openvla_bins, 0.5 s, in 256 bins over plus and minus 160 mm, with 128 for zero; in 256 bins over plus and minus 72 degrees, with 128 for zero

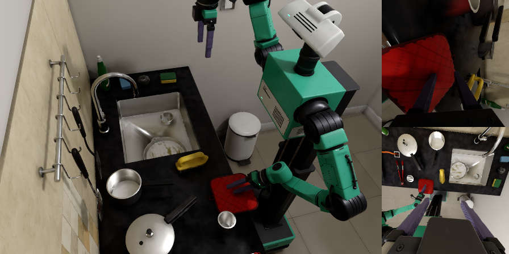R 44 -267 955, -3 66 75, -25 -73 63, 80. L 185 273 1276, -77 40 49, -64 -52 -57, 44. Camera 2015, 3 -66 -75

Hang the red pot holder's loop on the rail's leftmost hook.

128 128 128 128 128 128 255 136 119 120 128 128 130 143
